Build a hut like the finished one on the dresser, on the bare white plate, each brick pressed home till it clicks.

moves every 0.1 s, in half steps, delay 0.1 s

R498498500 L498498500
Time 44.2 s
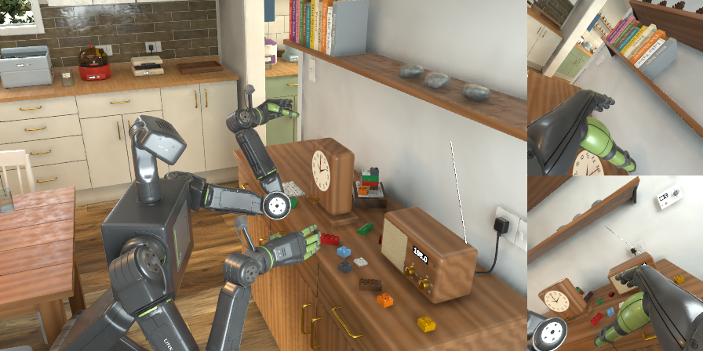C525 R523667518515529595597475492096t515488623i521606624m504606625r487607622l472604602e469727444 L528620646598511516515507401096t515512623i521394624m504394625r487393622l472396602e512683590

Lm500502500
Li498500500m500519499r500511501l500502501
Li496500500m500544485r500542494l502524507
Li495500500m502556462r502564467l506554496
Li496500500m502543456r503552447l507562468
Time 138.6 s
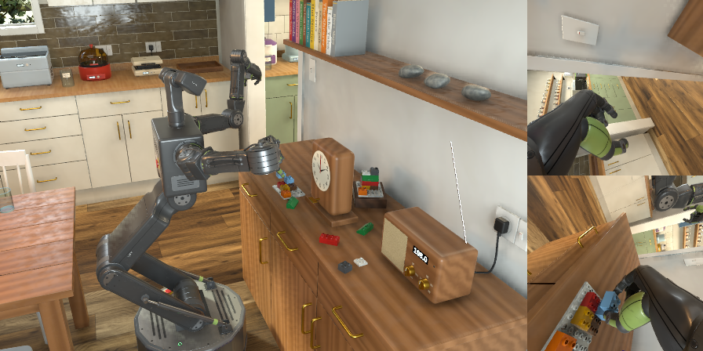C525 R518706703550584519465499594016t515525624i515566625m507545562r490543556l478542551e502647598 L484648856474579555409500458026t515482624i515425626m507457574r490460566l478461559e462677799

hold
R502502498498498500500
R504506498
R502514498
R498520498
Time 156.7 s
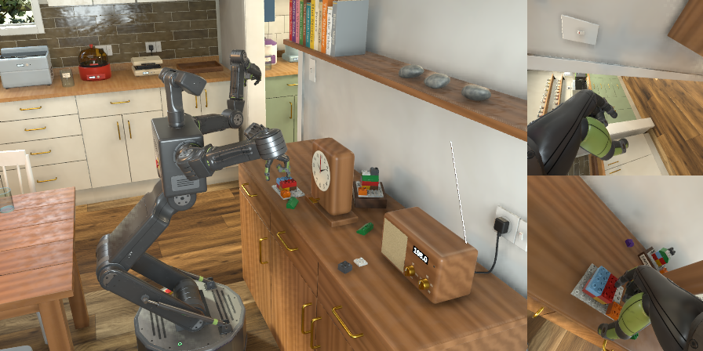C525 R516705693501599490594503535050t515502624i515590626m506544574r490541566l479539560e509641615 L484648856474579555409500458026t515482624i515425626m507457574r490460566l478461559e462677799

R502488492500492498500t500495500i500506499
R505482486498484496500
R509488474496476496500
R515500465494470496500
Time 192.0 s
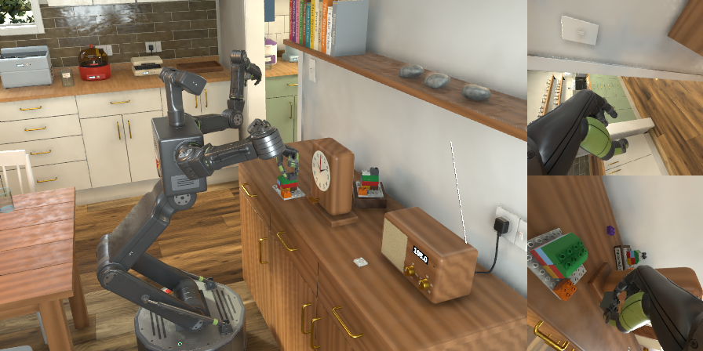C525 R528695681521585452590502543016t515525624i515566625m507545563r490542556l478542551e510637623 L485648856474579556409500458026t515482624i515425626m507457574r490460566l478461559e462677799

R502510594502508496500
R503514572502508498500
R504518546502506498500
R503522524
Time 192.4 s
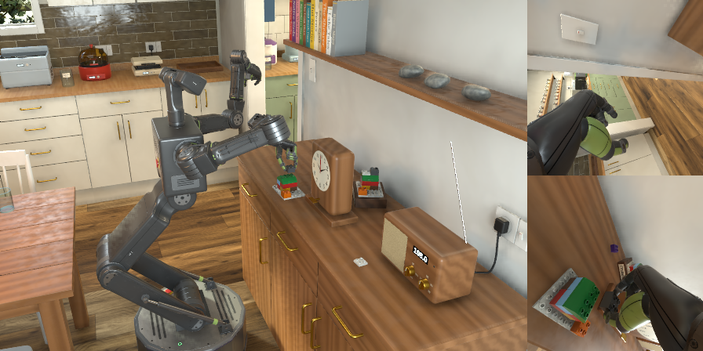C525 R529698701519585451593500537016t515525624i515566625m507545563r490542556l478542551e513638643 L484648856474579555409500458026t515482624i515425626m507457574r490460566l478461559e462677799

R500514508
hold
hold
hold
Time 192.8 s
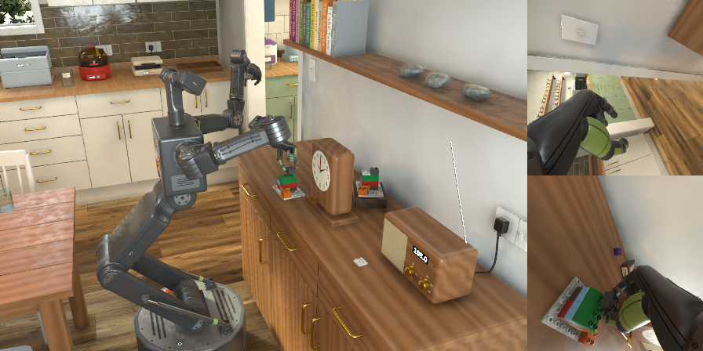C525 R529701703520585451593500536016t515525624i515566625m507545563r490542556l478542551e513639645 L484648856474579555409500458026t515482624i515425626m507457574r490460566l478461559e462677799

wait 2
R500498496
R502500494
hold
R500498496
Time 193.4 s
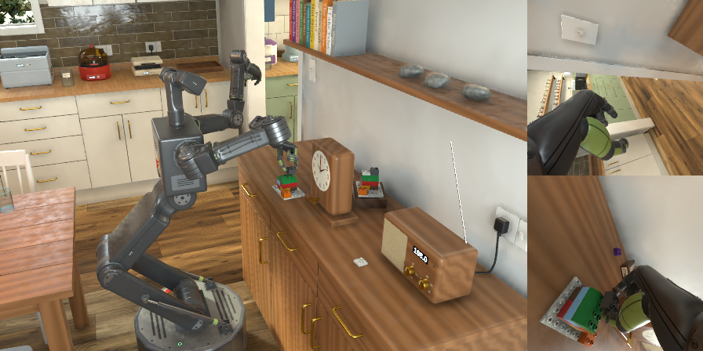C525 R529701703520585451593500537016t515525624i515566625m507545563r490542556l478542551e513640644 L484648856474579555409500458026t515482624i515425626m507457574r490460566l478461559e462677799

Rt502515496r500501500
hold
R498500496500502500500
R498502494500504500500
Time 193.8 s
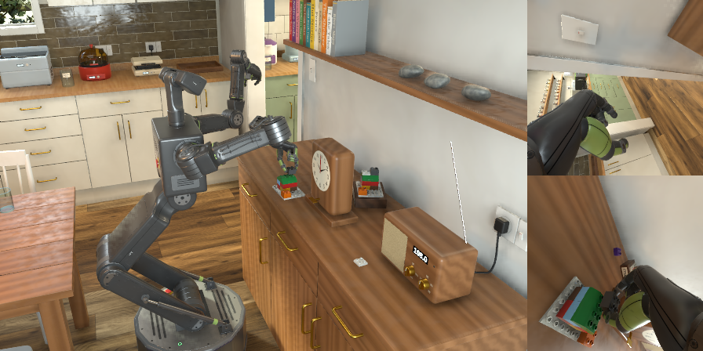C525 R529701702519585451593500536016t515525624i515566625m507545563r490543556l478542551e513640644 L484648856474579555409500458026t515482624i515425626m507457574r490460566l478461559e462677799

R498506494500506502500
R498506496
R498504498
R498504498
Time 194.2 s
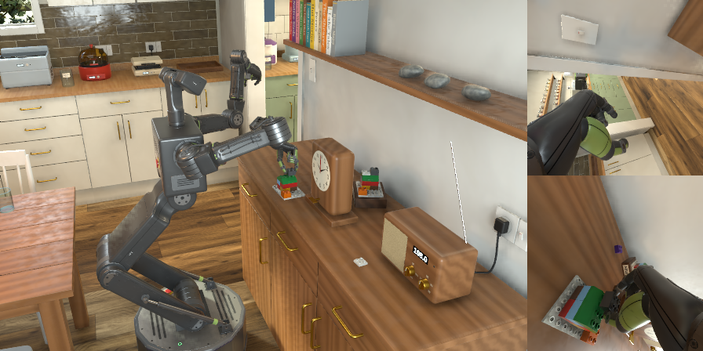C525 R529702702517585450594500534016t515525624i515566625m507545563r490543556l478542551e513641645 L484648856474579555409500458026t515482624i515425626m507457574r490460566l478461559e462677799

R500504496
R500502496
R498502498
R498502498
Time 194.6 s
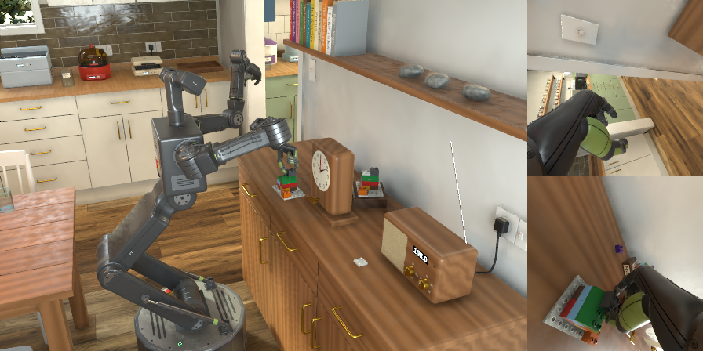C525 R529703702517585450594500534016t515525624i515566625m507545563r490543556l478542551e514641645 L484648856474579555409500458026t515482624i515425626m507457574r490460566l478461559e462677799

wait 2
Rt501509498i501491498
R498498496t500501500i500499500
Rt500498500i500502500
R500494496t500496500i500504500
R500480498t500494500i500507500m500499502r500499501l500499501e496486498
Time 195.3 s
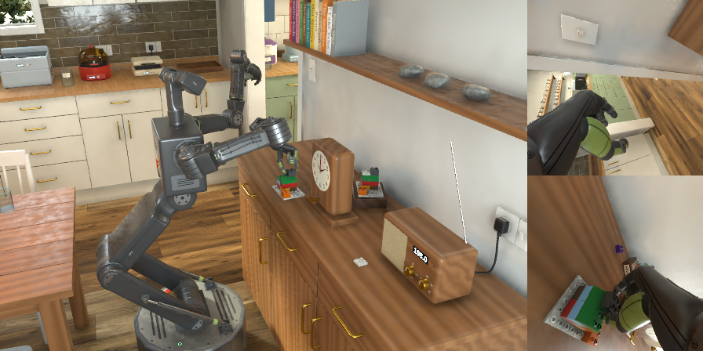C525 R529703702517585450594501534020t515522624i515568625m507545563r490543556l478542551e514641645 L484648856474579555409500458026t515482624i515425626m507457574r490460566l478461559e462677799

R496468498t500494500i500507500m500499506r500499502l501497503e488466498
R484470493t500497500m500498507r500498506l501498505e482458499
R469482487m500499507r500499504l501499503e486470499
R467492487m499500506r500497504l500501504e494486500
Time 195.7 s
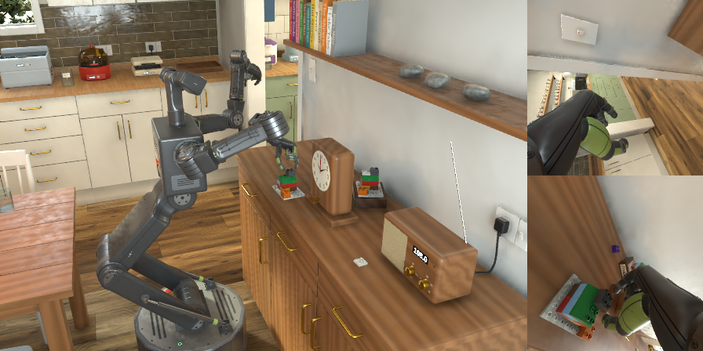C525 R526698701517585450594500534027t514518624i515575625m507543570r490541561l478540555e511634644 L484648856474579555409500458026t515482624i515425626m507457574r490460566l478461559e462677799

R471502487r500498503l500499504e492486504
R484512491r500499503e492486508
R494516496500502502500m500500501l501499503e494492510
R498516498500502504500r500501502
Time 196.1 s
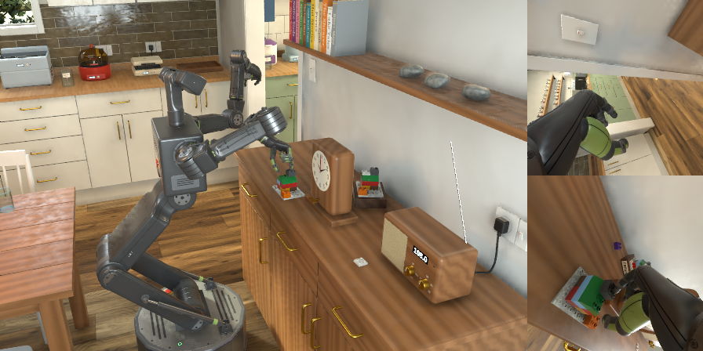C525 R522699700517585450594500533027t514518624i514576625m506543573r490539564l478539559e509631645 L484648856474579555409500458026t515482624i515425626m507457574r490460566l478461559e462677799

R496522496498502504500
R496526492498502504500
R498528492498500506500i502499501r500501501
R498530492498500508500i502498501
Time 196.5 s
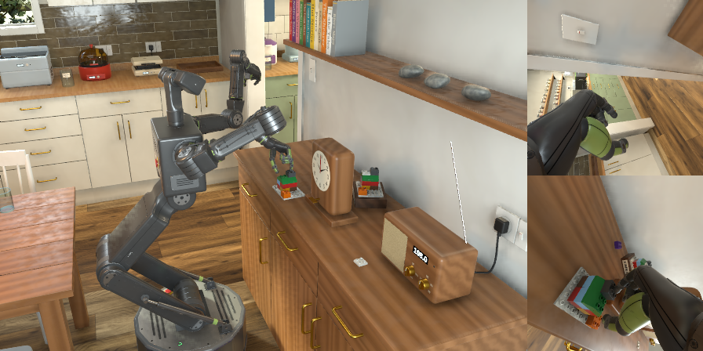C525 R522700700518585450595499532027t514518624i514577625m506543574r490540565l479539560e509631646 L484648856474579555409500458026t515482624i515425626m507457574r490460566l478461559e462677799

R500524492
R504498496498498506500i503497501
R508472498500496504500
R506468500
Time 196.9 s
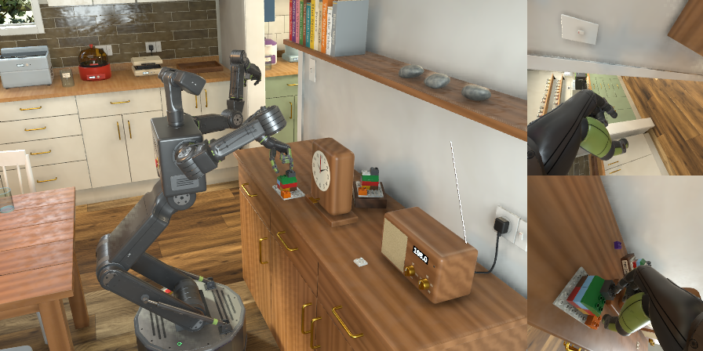C525 R523698700518585450594500533026t514518624i516574626m506543574r490540566l479539560e509630645 L485648856474579555409500458026t515482624i515425626m507457574r490460566l478461559e462677799

Ri499500500
Ri499501500
R498496498
Ri499501500
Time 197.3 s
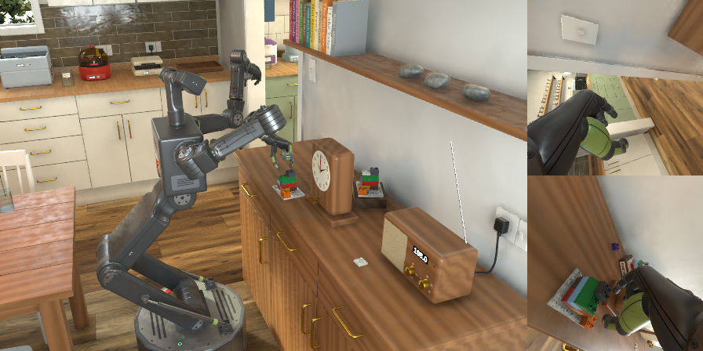C525 R523696700517585450594500533026t514518624i515574626m506543574r490540566l479539560e509630644 L484648856474579555409500458026t515482624i515425626m507457574r490460566l478461559e462677799

Rt500497501i499505501
Rt500488502i499515501
Rt500478501i500522500
Rt501475498i501524497
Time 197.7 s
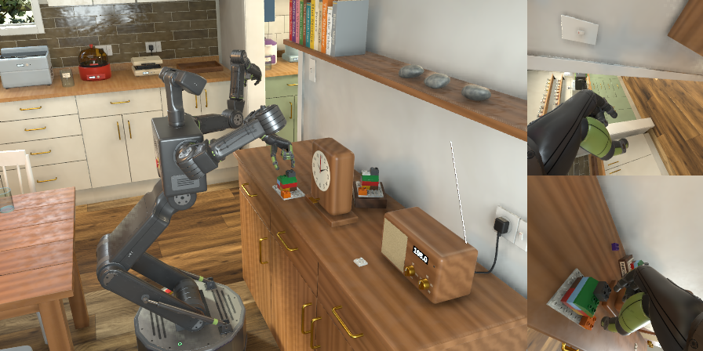C525 R523696700517585450594500533045t514506626i514589627m506543574r490540566l479539560e508630644 L484648856474579555409500458026t515482624i515425626m507457574r490460566l478461559e462677799

Rt501481497i501517497
hold
hold
hold
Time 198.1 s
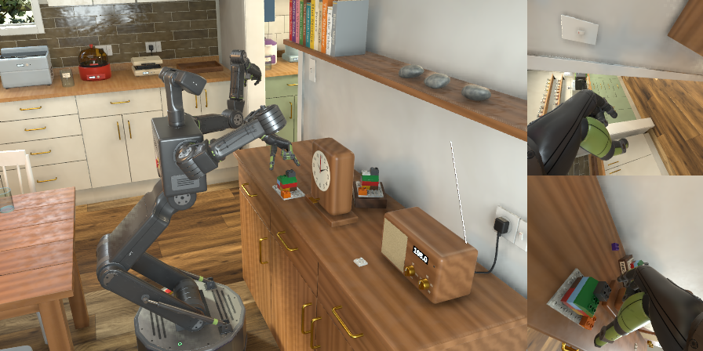C525 R523696700517585450594500533072t515488623i515606624m506543574r490540566l479539560e508630644 L484648856474579555409500458026t515482624i515425626m507457574r490460566l478461559e462677799

R497490484502506500500t500505501i500495501
R497482468506512500500t500516501i500489502
R498488442510516500500t500516500i500488501e494492446
R499498416510520498500t500513496i500486495e495498424
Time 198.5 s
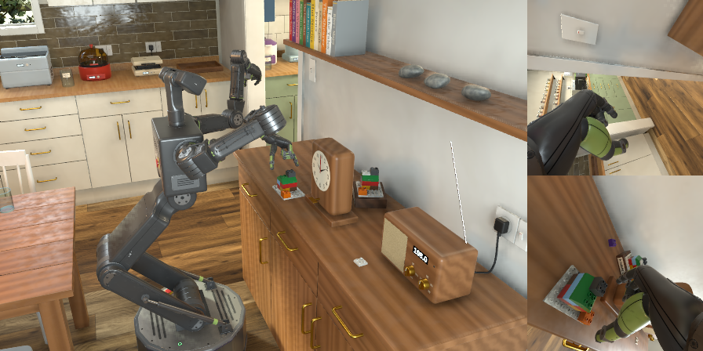C525 R523694693514587453597499526054t516501624i515596626m506543574r490540566l479539560e508628637 L484648856474579555409500458026t515482624i515425626m507457574r490460566l478461559e462677799

R504508392512522498500t500510490i500488490e492512398
R509514378514526497500t500511484i500487483e485522379
R517516371516530499500t501510486i501491487e475536367
R525512371516532497500t499502499i500499500l500500499e461546365
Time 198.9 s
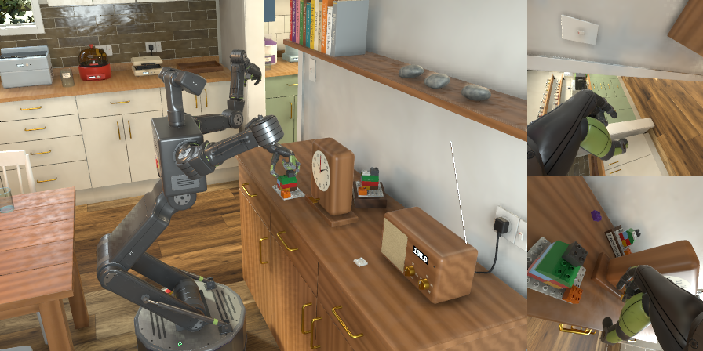C525 R525697668507592461600496506031t516515610i516578610m506543574r490540566l479539560e504633611 L484648856474579555409500458026t515482624i515425626m507457574r490460566l478461559e462677799

R533512373516534497500t500503497i500498498l500500499e449554370
R539510374516534497500t499501499i500498498e437560376
R543510374518534497500t500506497i501493495m500500497r500500497l500501498e430570393
R543512374518536497500t500507498i501493497l501500497e426574407
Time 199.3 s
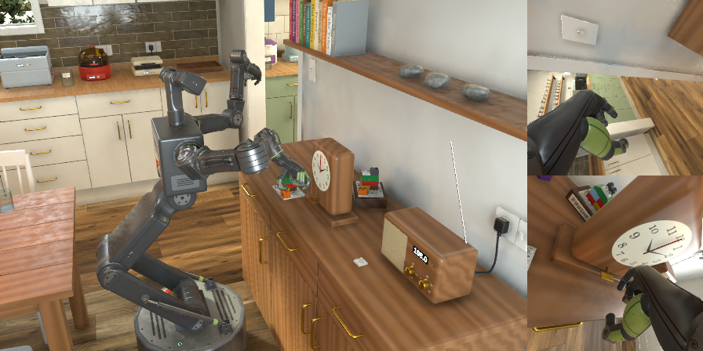C525 R533700641500596473598495480027t516518608i516575608m506543573r490541565l479539559e490647584 L484648856474579555409500458026t515482624i515425626m507457574r490460566l478461559e462677799

R545514376518534495500t500500498i500501499m500500501r500500501l500500501e427570427
R545516376518532493500r500500502l500500502
R545518378518532493500l500500502
R547520378516530493500t500498500
